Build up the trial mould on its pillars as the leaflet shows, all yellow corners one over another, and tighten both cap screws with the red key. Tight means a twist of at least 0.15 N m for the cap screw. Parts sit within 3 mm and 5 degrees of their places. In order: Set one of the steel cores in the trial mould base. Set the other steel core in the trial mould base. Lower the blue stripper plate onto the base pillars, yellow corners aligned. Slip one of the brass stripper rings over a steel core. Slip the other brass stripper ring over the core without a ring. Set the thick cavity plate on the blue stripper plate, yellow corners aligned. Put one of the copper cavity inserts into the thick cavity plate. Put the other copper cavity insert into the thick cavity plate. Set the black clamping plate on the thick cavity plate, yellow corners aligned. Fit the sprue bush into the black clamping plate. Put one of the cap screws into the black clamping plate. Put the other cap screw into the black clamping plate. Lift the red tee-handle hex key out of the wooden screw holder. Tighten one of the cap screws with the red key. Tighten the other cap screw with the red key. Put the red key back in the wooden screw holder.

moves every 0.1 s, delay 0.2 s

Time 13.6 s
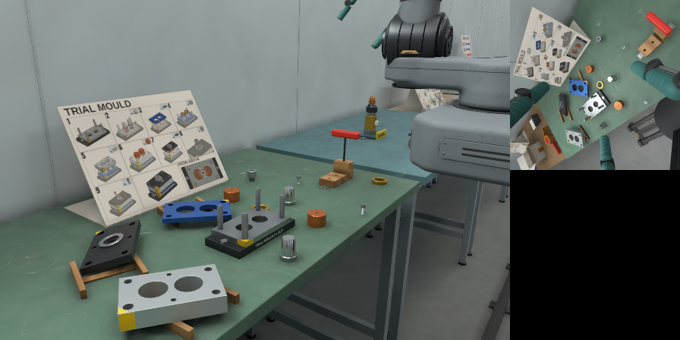C517 R566500514441580513560532573128e578430456

hold
R500502500
R500506500e500506500
R500512500e500513500
R500517500e500519500
R500522500e500521500
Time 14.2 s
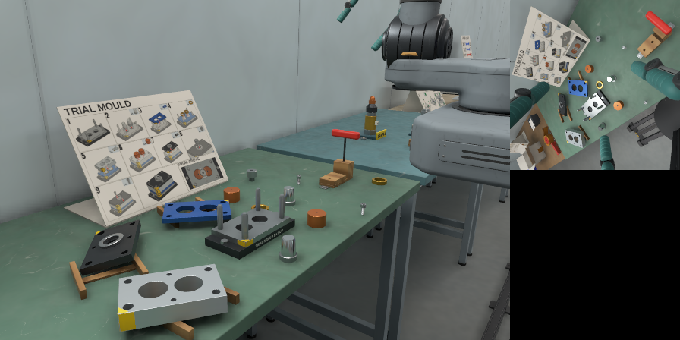C517 R566501514441580513560532573128e578431456

R500526500e500521501
R500525500e500520501
R500522500e500520500
R500520500e500520499
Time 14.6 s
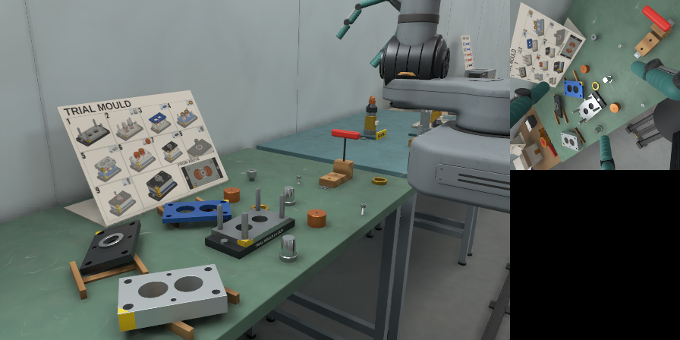C517 R566512514441580513560533573128e578440456

R500519500e500520499
R500519500e500520500
R500520500e500520500
R500519500e500520500
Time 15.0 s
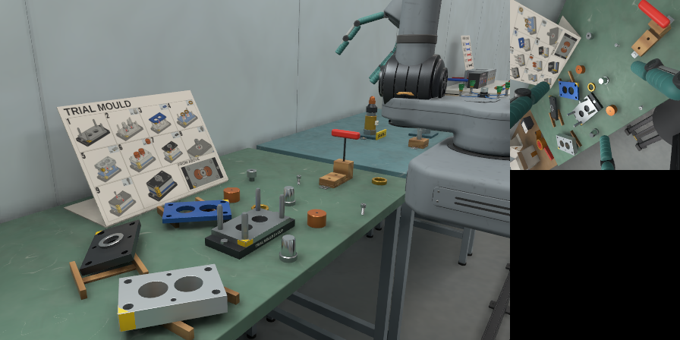C517 R566521514441580513560532573128e578449456

R500519500e500520500
R500520500e500520500
R500521500e500520500
R500519500e500520500
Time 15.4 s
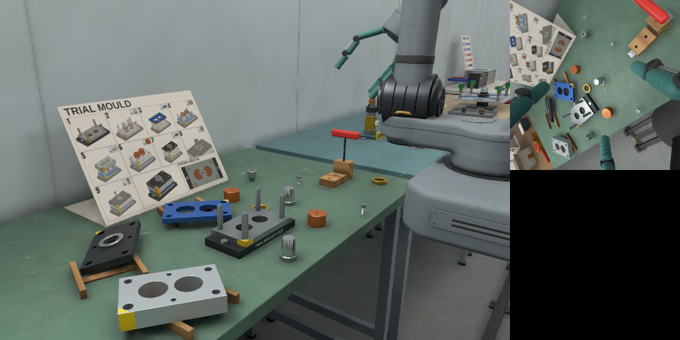C517 R566530514441580513560533573128e578458456

R500519500e500520500
R500520500e500520500
R500520500e500520500
R500516500e499520499
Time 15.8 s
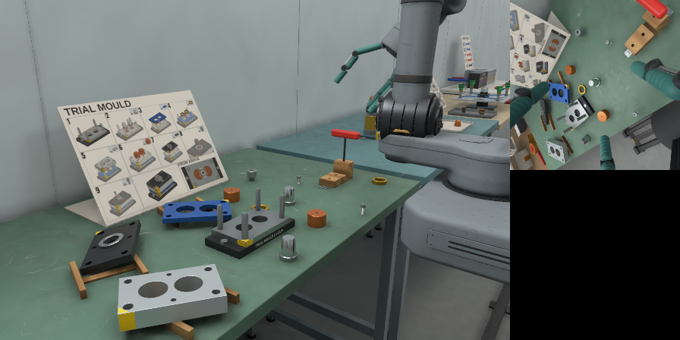C517 R566539514441580513560532573128e578466456

R500510500e499516499
Re500508499
hold
hold
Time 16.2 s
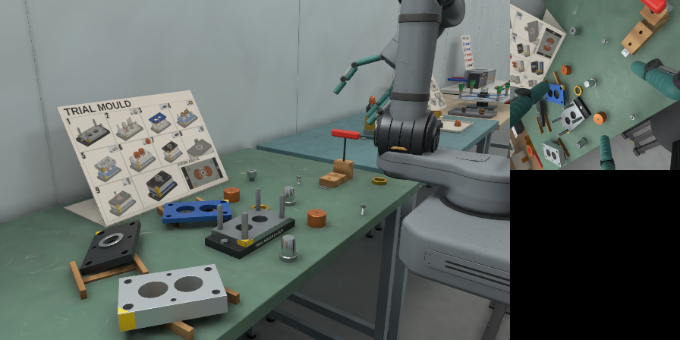C517 R566544514441580513560532573128e578475456

hold
hold
R490508498502500500491
R479516496504501500478
R471520493507501498500
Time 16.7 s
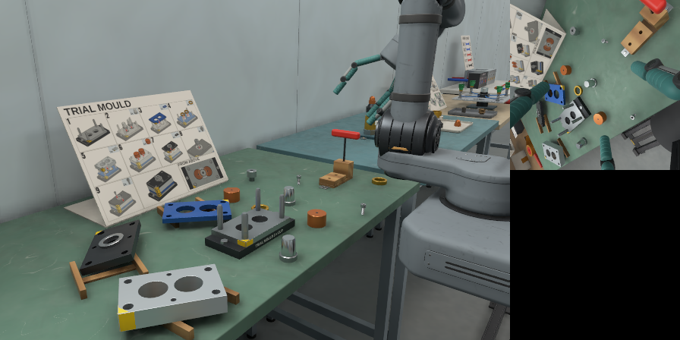C517 R566544514441580513560532573128e578475456

R468521492509501495469
R467522492509502492500
R467522492507501490472
R468523492503500487500
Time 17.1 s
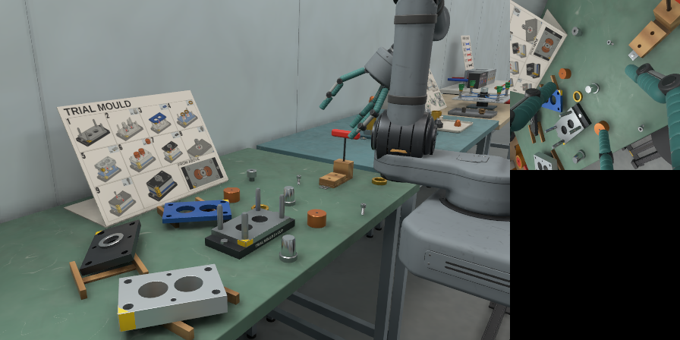C517 R554553512444580520561524575108e572475447

R469523492500500484480
R471521492497499483500e491500499
R473519493495499484489
R476518493493499484500
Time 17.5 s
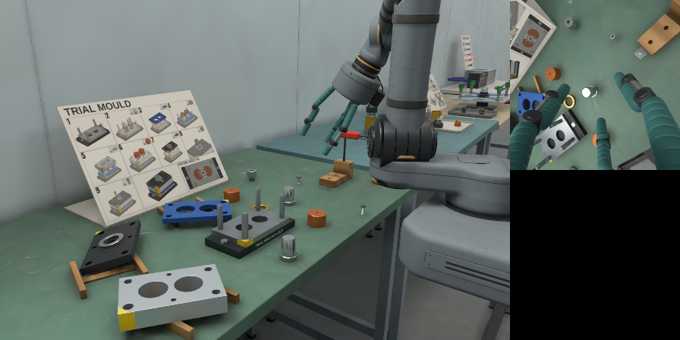C517 R541563509459588524565509576072e568475437

R479517495492499484485
R481519495492499484500
R482521494492498485500
R484523495492498489500
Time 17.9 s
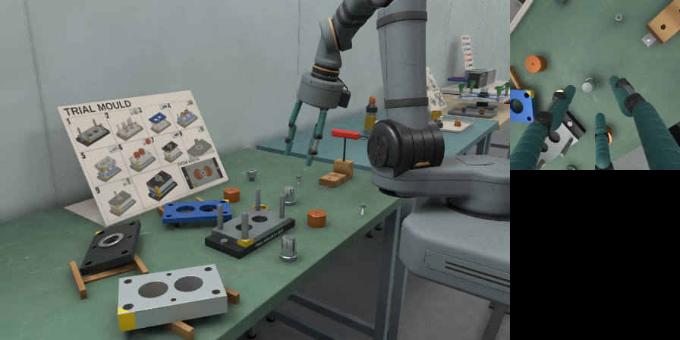C517 R530571506482598512564502577058e561477445

R488523497494499493500
R495514498
R499504498
R500500499
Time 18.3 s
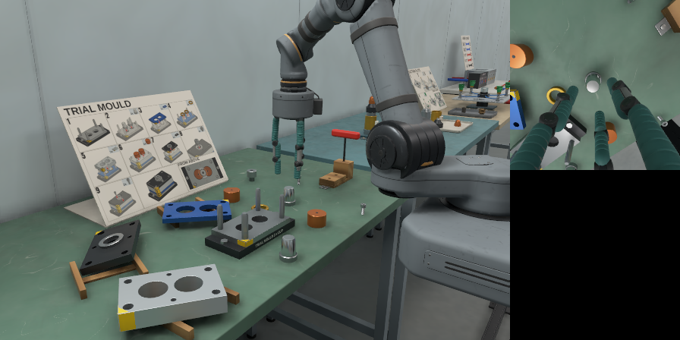C517 R523581504500600500563500578052e550483457

hold
R499502501500500500493
R500508501
R499516502499500500490
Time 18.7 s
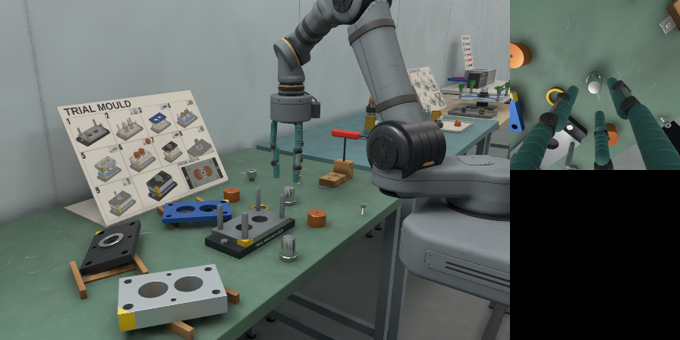C517 R523582504500600500563500578052e549483458

R499524502
R499527502
R500524500
R501518500
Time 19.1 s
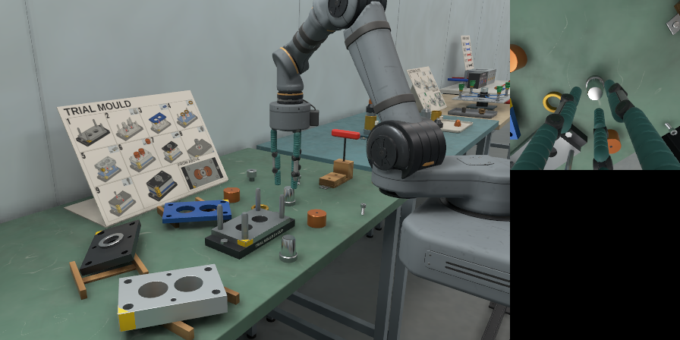C517 R522588505500600499563500578042e547485461

R500509500
hold
hold
R500500500501500500481
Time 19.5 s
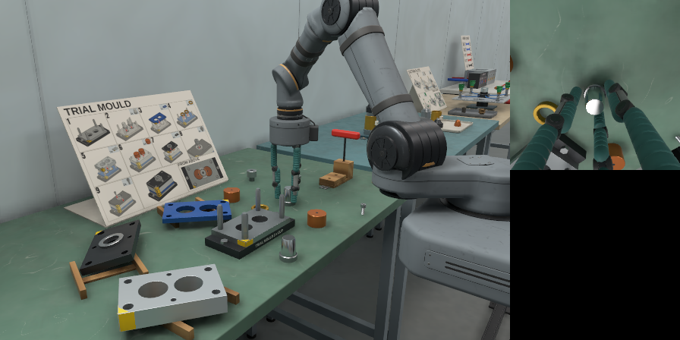C517 R522596505500600499563500578042e546488464

hold
hold
hold
hold
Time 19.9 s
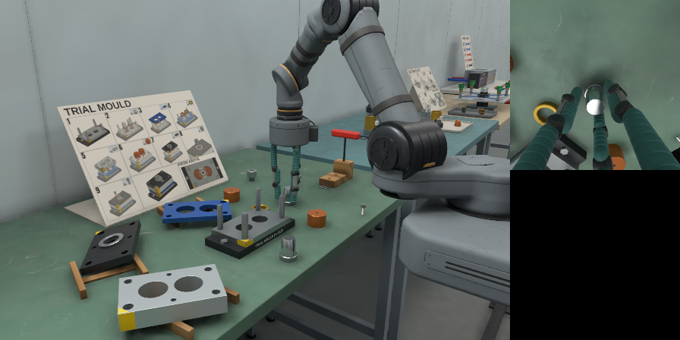C517 R522596505500600500563500578037e545488463

hold
hold
hold
R500490499
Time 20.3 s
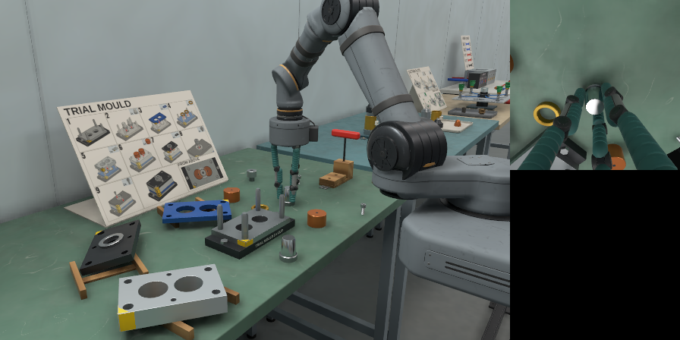C517 R522596505500600500563500578029e545488463

R499480497
R495470488500499500500
R490464478499497500500
R485464469500496500500
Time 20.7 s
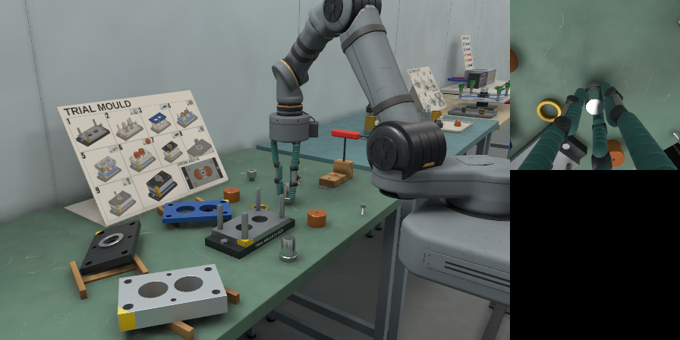C517 R522592504500600500563500578029e547486461

R483467464500495500500
R482471461499495500500
R481476459499496499500
R479485456500496499500
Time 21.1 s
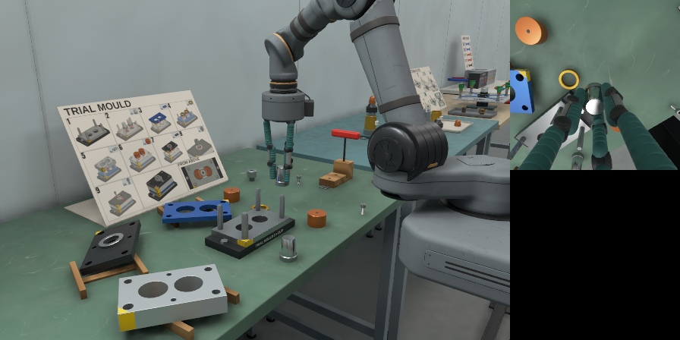C517 R516577492500600501558500581029e549481448

R479495455500495500500
R482513460499495500500
R486529469499496500500
R491534483499497501500
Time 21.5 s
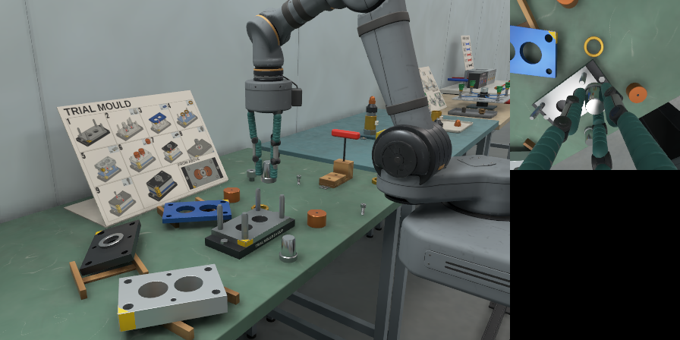C517 R507571473500600501553499585029e549479436

R496529493500498501500
R500517498
hold
hold
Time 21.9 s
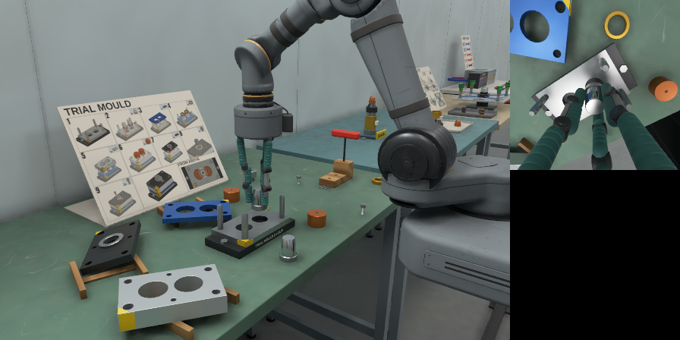C517 R502582465501600500549500587029e544481434

hold
R500504500
R500509500499500500500
R500510500
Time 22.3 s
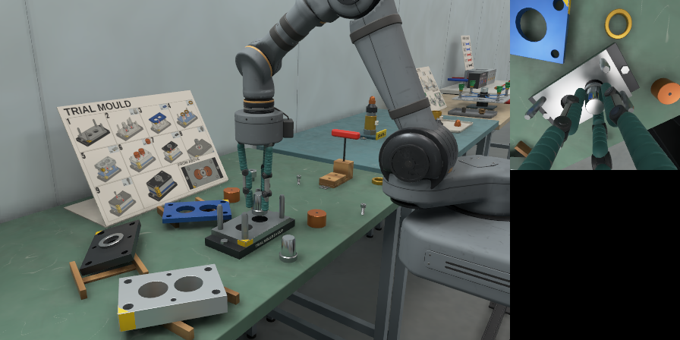C517 R502585464500600500548500587029e544482434

R501510501
R501508500
R500507500
R500504500
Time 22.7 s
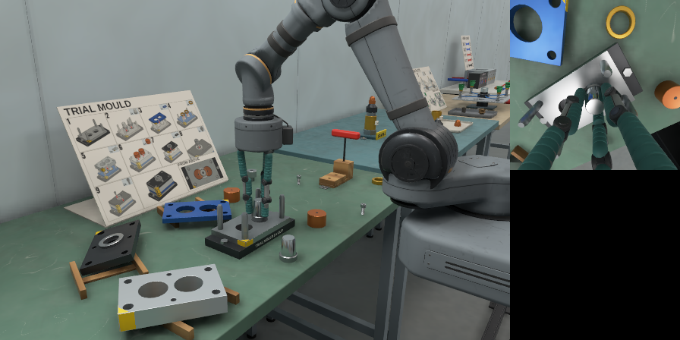C517 R502590464500600499548501587029e542483436

hold
hold
R500499500500500500510
R500500500500500500509
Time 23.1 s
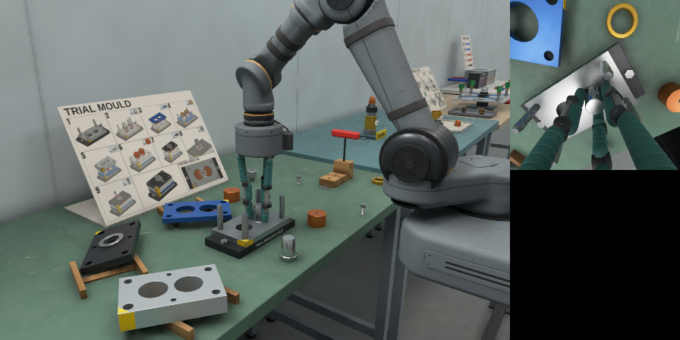C517 R502592464500600499548501587029e541483436

hold
hold
R500500500
hold
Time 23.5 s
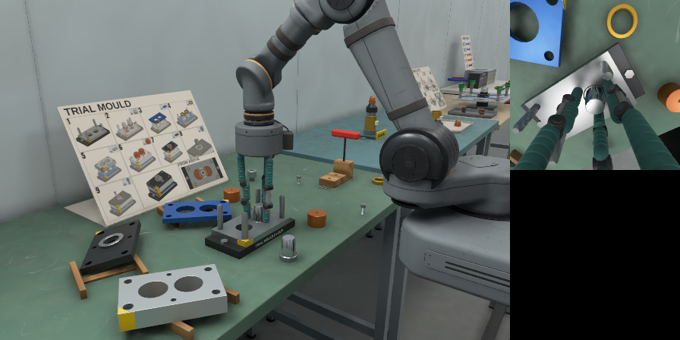C517 R502592464500600499548500587038e541483436

hold
R500490500
R500479500
R500473500
R501473498501498501503
R502478494504494505500
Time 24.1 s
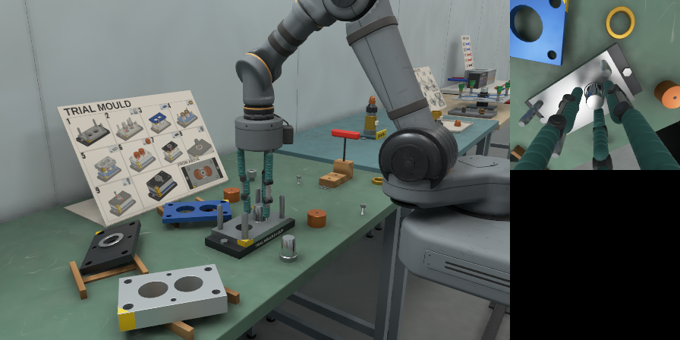C517 R502587464500600499548500587038e543482435

R504483489506489510504
R506488485507487511500
R506492484508487511500
R506494484508486510500
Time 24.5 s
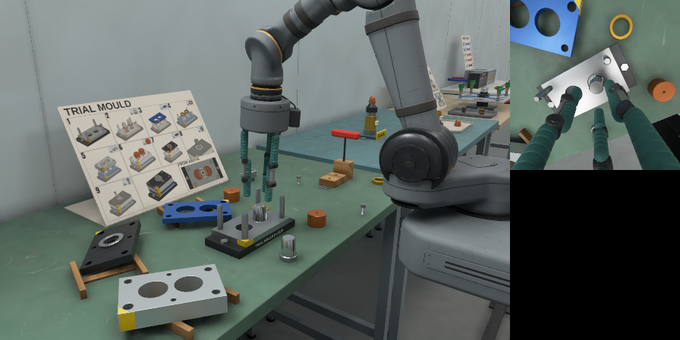C517 R503578463494600503543499590042e552478427

R507495482509486508504
R509497479508485504500e524499472
R510499476506483500503e517500476
R511500476504483496500e510500482
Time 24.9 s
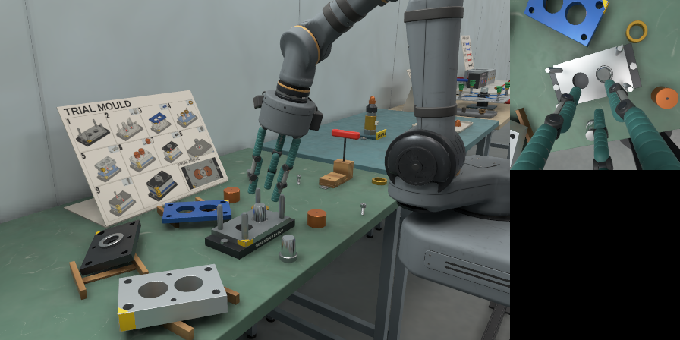C517 R506575456476596513524493597043e567475414

R511502478502483493500e504500489
R510504480499485489500
R510505481497486487503
R509507483496487486500
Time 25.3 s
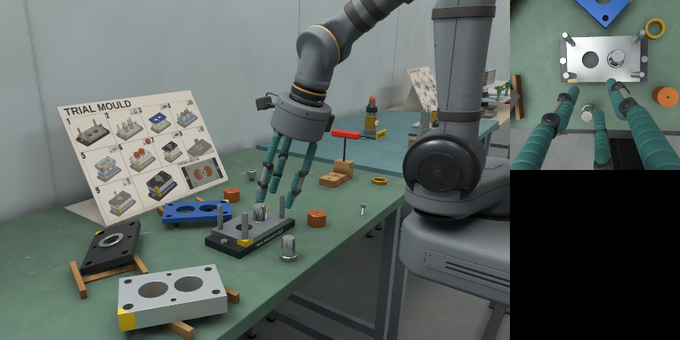C517 R510574445474595514498485599048e573475406

R509509484495487487500
R507513486495489489500
R505515490496491491500
R503510495497495495500
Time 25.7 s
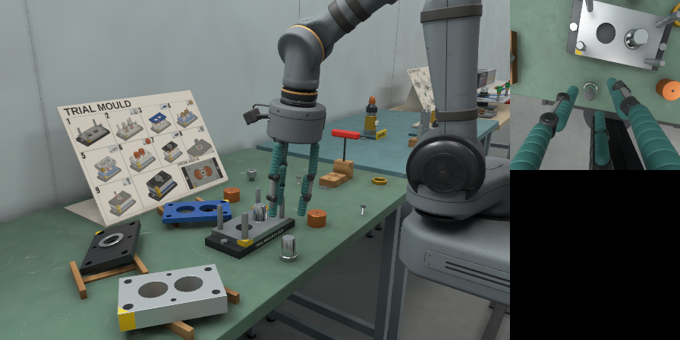C517 R515577436492600505472493596051e567475409

hold
R501500499
hold
R500502500500500500493
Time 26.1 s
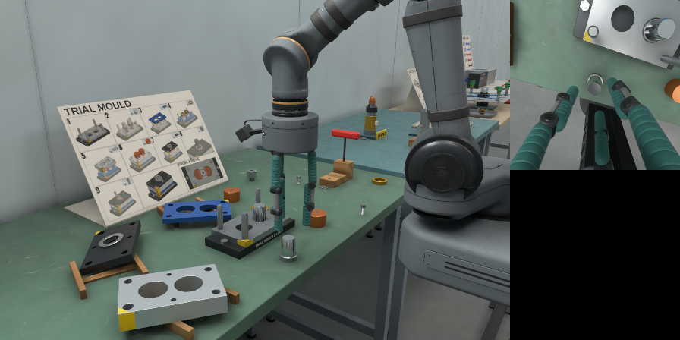C517 R516582433500600500464500593051e561476412

R500509500
R500516500501500500492
R499523500
R500527500
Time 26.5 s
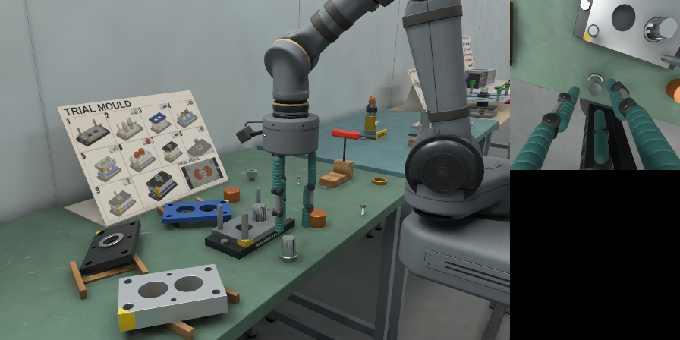C517 R516583433500600500464500593044e560477412

R500524500
R500517500
R500509500
hold
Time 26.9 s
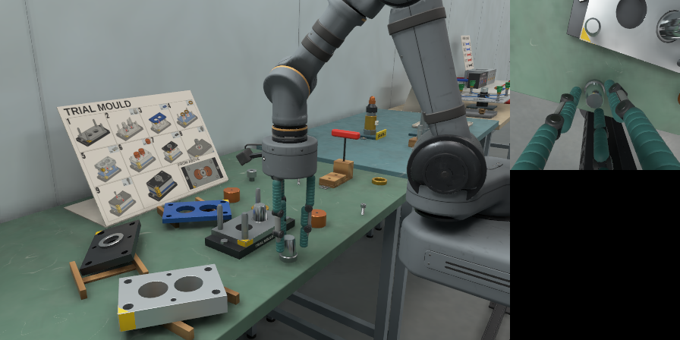C517 R516593433501600501464500593042e554479414

hold
R500499500500500501481
hold
hold
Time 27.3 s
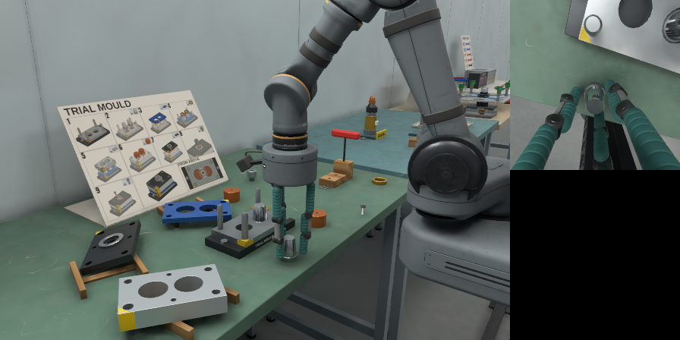C517 R516596433500600501464499593042e552479415

hold
hold
hold
hold
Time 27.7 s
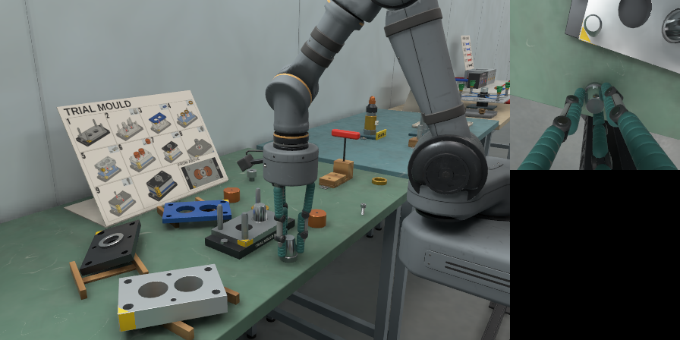C517 R516596433499600501464499593029e553479415

hold
R500491500
R498480502
R492469507500498500500
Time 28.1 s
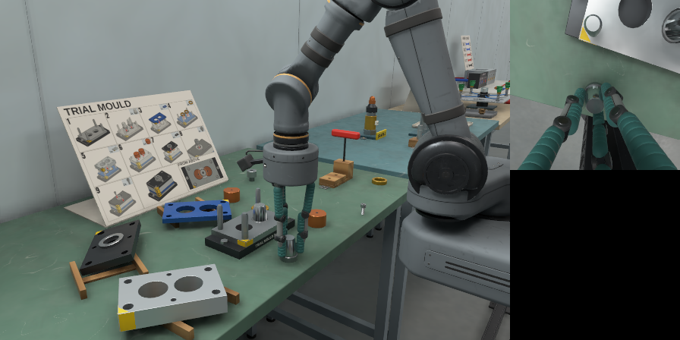C517 R516596433499600501464499593029e553479415

R486461513500496499500
R479460519500496499500
R474463523500495500500
R469470528500494500500
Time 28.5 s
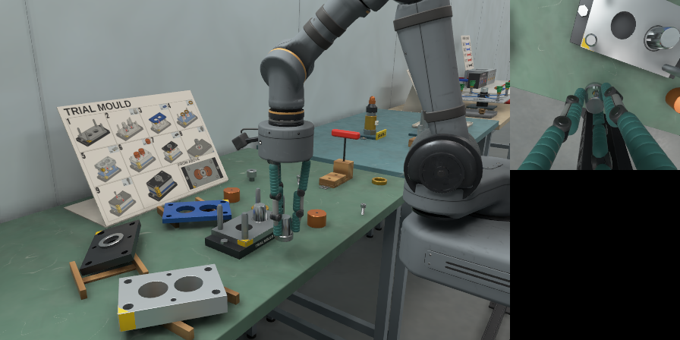C517 R513583436500600501461499592029e557477414

R466481530500495500500
R470506527499495501500
R477529521500495501500
R487535512500496501500
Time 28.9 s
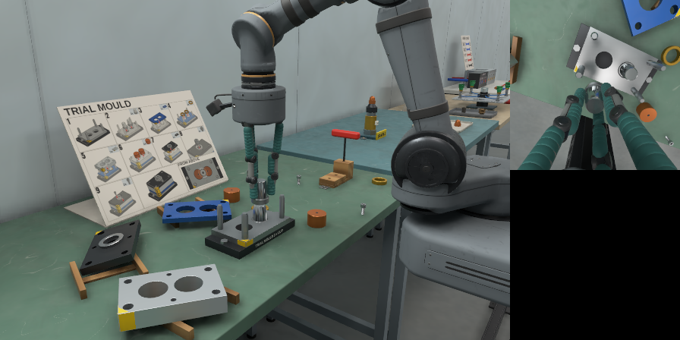C517 R500571448501600501454499589029e550478422

R494530504501497501500
R499517501
R501505499
R501500499
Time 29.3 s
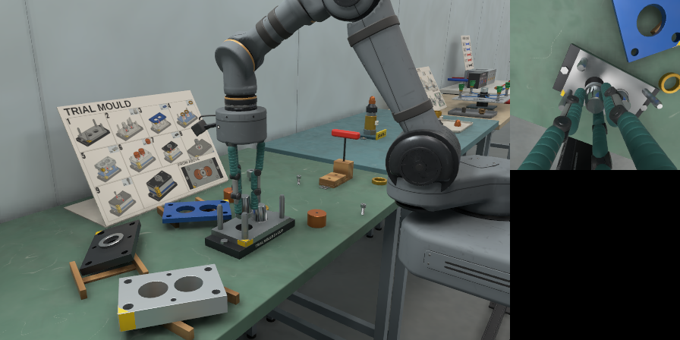C517 R494584454501600501449500586029e540483429

hold
hold
hold
R500504500
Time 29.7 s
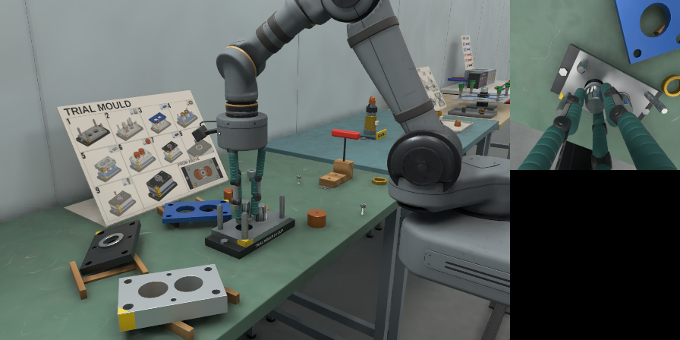C517 R494585454500600501449499586029e540483428

R500508500499500501500
R500510500
R500510500
R500509500
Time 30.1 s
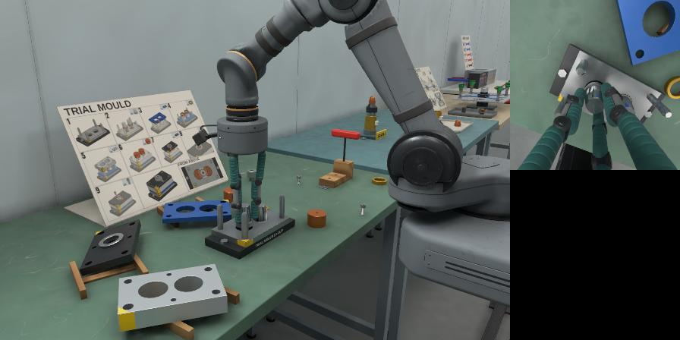C517 R494588454499600500449499586029e539484429

R500507500
R500503500
hold
hold
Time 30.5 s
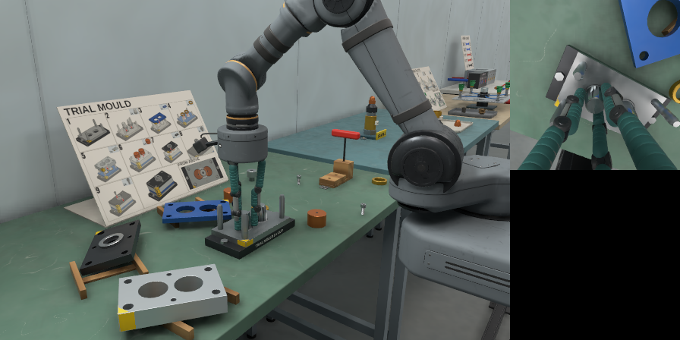C517 R494591454499600500449499586029e537485430

R500501500500500500510
R500501500500500500509
hold
hold
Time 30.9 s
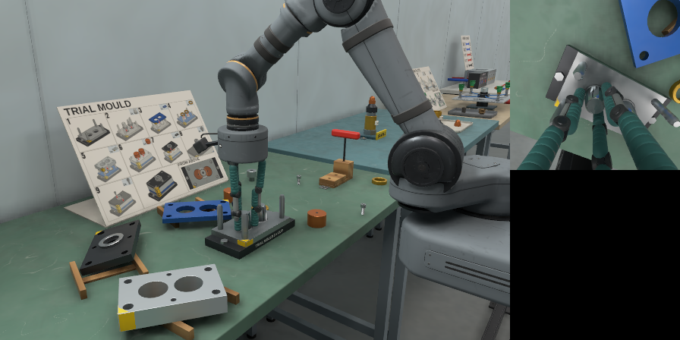C517 R494592454499600500449499586033e537485430

hold
hold
R500490500
R500480500
R500475500500500500503
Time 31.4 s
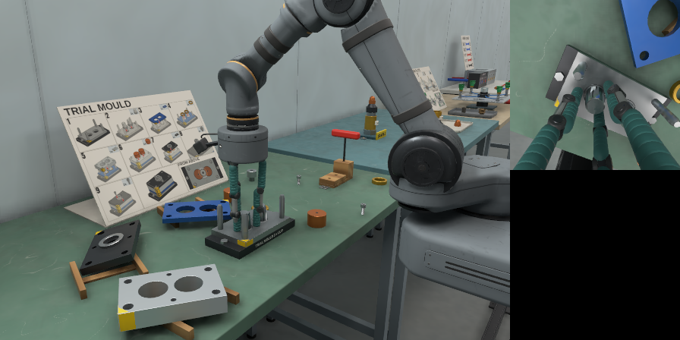C517 R494591454499600500449499586038e537485430

R500475500501498500510
R498478502502493503500
R496482504504487505507
R495486505505484505500
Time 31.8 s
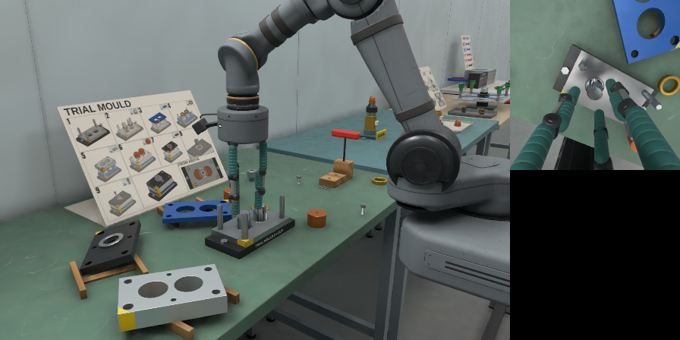C517 R494580454498600502447497584048e542482428

R494489506505483505507
R493492507505483505500
R493493508506484505507
R492494508506484505500
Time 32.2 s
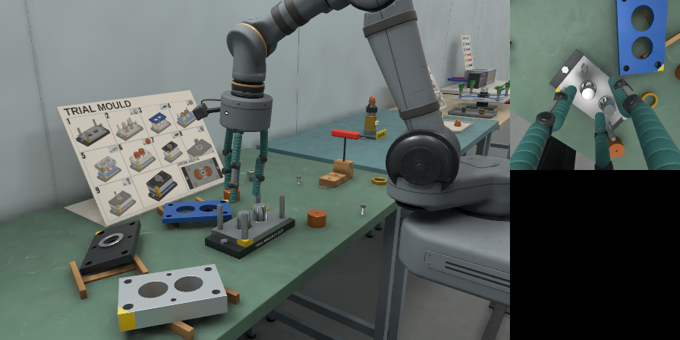C517 R492575456490599507431488571057e547479425

R492496508507483505507
R492497509507484504500
R492497510507484504507
R491498510508484504500
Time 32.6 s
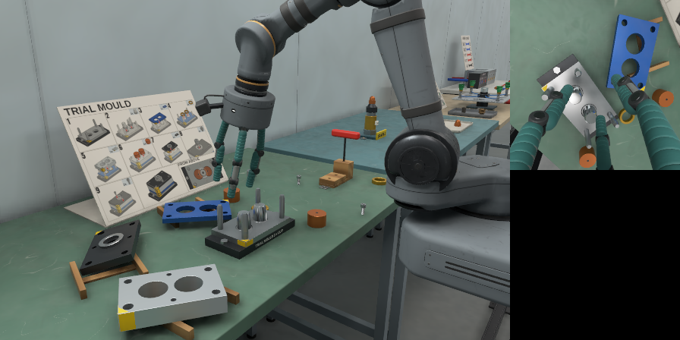C517 R488572460479597514415475547069e551478424

R491499509508484503507
R491500509507483501500
R491501510507483500508
R491501510506483498500
